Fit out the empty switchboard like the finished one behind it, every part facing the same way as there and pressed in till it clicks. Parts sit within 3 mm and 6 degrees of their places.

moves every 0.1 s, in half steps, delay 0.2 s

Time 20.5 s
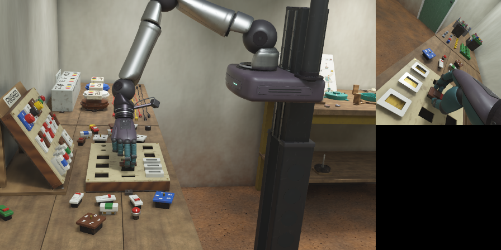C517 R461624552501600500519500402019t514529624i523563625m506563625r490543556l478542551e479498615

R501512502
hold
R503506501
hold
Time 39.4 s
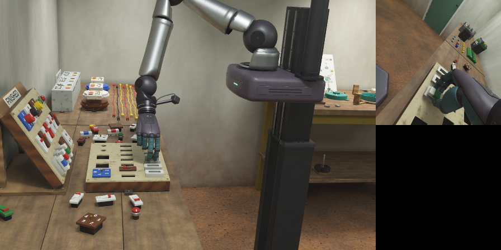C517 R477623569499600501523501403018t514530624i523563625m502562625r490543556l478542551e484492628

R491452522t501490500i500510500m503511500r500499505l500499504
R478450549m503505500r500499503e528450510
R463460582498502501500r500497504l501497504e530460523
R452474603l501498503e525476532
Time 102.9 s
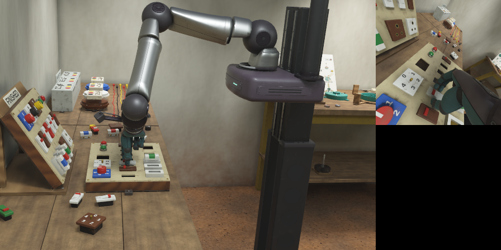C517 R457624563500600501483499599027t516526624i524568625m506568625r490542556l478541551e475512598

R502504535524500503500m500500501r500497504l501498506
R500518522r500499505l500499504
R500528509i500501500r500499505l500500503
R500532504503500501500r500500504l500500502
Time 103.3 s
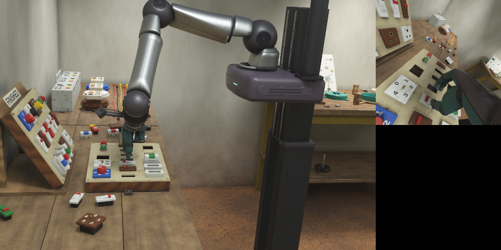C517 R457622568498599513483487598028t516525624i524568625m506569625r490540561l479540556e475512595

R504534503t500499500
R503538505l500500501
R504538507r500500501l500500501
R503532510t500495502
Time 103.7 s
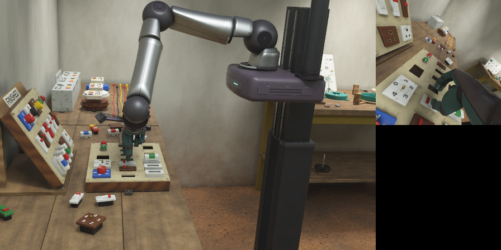C517 R457624567497599513483487598025t515528623i524569625m506569626r490540565l478540558e475513594

R502508513t500493503
R502486513t500492504l501499501e500496504
R503482510t500492504
Rt500494502
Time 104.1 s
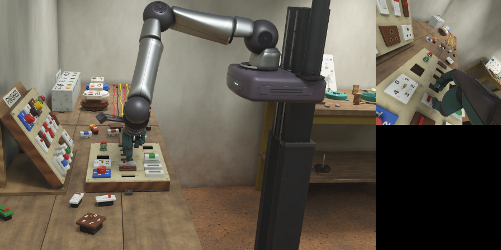C517 R457624568497599512483488598026t515527623i524569625m506569626r490540566l478540559e475513595

Rt500498500
Rt500503499
hold
Rt500503499
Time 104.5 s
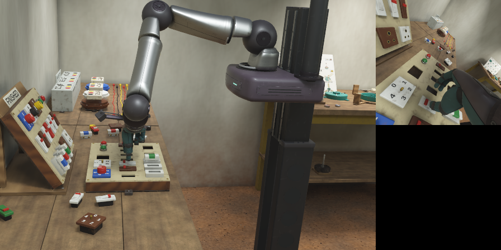C517 R457622569498599514483486598033t515521626i524569625m506569626r490540566l479539560e475512595

R499490485500496500500t500490499i500511500m500512499
R495476455498488501500t500479500i500522501m500522500
R492468419496476500500t500481500i500519500
R491474386495466498500
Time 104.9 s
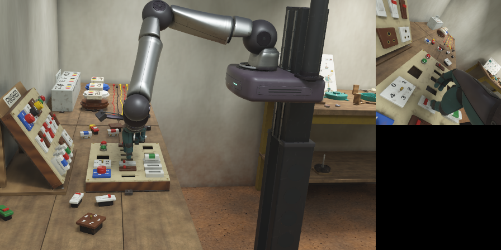C517 R457621566498599514481486597051t515514625i524580626m506580625r490540566l479539560e475512594

R491484368495458498500
R488494358495454498500
R487496356495452498500
R487498356494452496500
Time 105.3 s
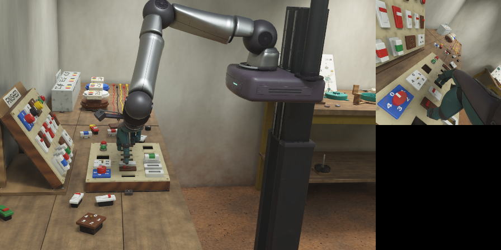C517 R455618546496599511461489591072t515503625i524591625m506590626r490540566l479539560e477511582

R488498358494452496500
R488498358494452496500
R487498356494452496500
R487498356494452496500
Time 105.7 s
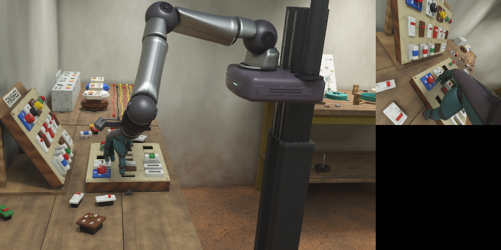C517 R452618522496600507438493578073t515503625i524591625m506590626r490540566l479539560e482515569

R487500356494452496500
R487502356494452496500
R487510361495454496500
R489522369495456496500
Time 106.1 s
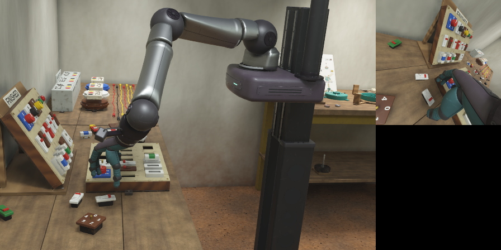C517 R450618498498600503419496558073t515503625i524591625m506590626r490540566l479539560e488520556

R491534395496462497500
R495542428496470497500
R496536462497480499500
R497522486497488499500
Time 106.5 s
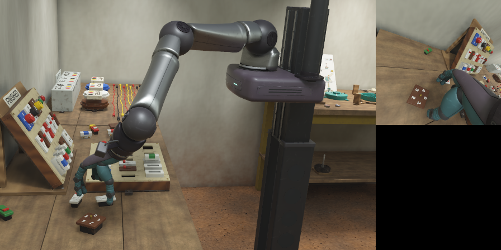C517 R448622480500600502409499541073t515503625i524591625m506590626r490540566l479539560e495529546

R498508496
hold
hold
hold
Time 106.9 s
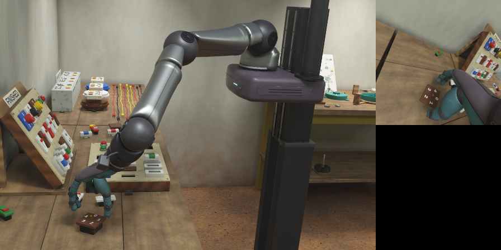C517 R448626477500600501406500534073t515503625i524591625m506590626r490540566l479539560e496532545

R502518504t500504500i500494500m500495500
R504534503498500501500
R504542503t500504500i500494500m500495500
R504534503t500504500i500494500m500495500
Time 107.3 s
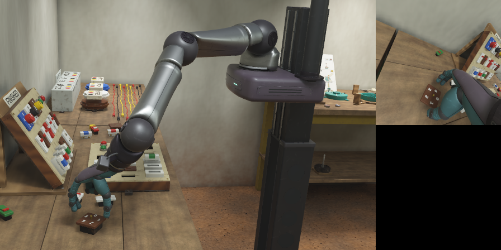C517 R448629477500600500406500534065t515506625i524585625m506586626r490540566l479539560e497534545

Ri500495500m500495500
R502508504t500504500i500495500m500495500
Rt500504500i500495500m500495500
Rt500504500i500495500m500494500
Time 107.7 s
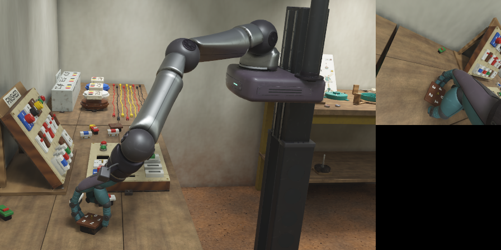C517 R448633477500600500406500534054t515510625i524579625m506580626r490540566l479539560e498537544

Rt500499500i500499500m500494500
Rt500504500i499499500m500498499
Rt501513499i499496500m500496499r500500498l500501498
Rt501521497i499492499m500493498r500500497l501500497
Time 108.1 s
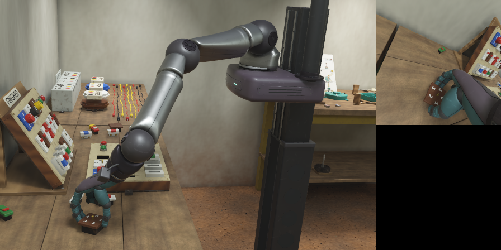C517 R448633477500600500406500534052t515510625i524577625m506576626r490540566l479539560e498537544

R501496502t501521497i499490499m500491498r500500497l501500497
R501490502t501522497i499488498m500488497r500500497l501500497
R500464504500494500500r500500497
R502434508500486500500r500500497l500500498
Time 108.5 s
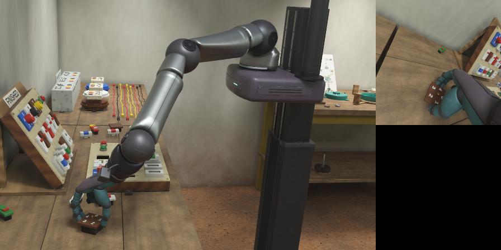C517 R448633477500600500406500534049t515513624i523577625m506577626r490540563l479539556e498537544

R498412519498472501500r500500497l500500498
R498408530498462501500
R495418547500454500500r500501497l500501498e441404586
R493430562500452500500
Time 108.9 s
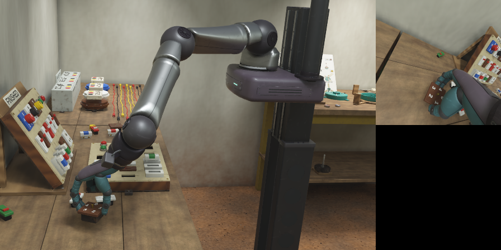C517 R447621479500600499402500522049t515513625i523576625m507576626r491540559l479539553e491524551

R492446576500450500500
R490460586500450500500t501522496r499501499l500501499
R491474592500450500500
R490486595502450499500
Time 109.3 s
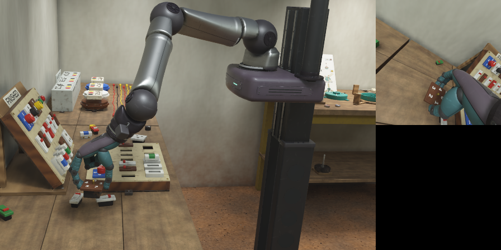C517 R446612489499600499400499495049t515513625i523576625m507576626r490541557l479541552e483510567

R490492595499452498500r500502499l500501499
R490496595499452498500
R491498597499452498500e487468606
R491498597500450500500e492472603
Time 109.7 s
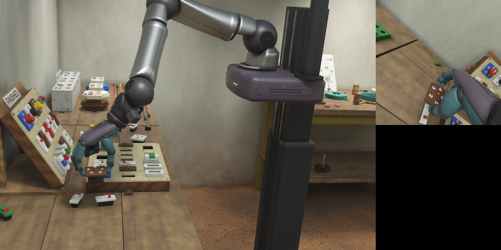C517 R444610506500600499407500464049t515513624i523576625m507577626r490543556l478542551e479502584

R489498598500450500500e497474600
R489498598500450500500e504472590
R489498598500452500500e509468579
R488498596500452500500e514464562
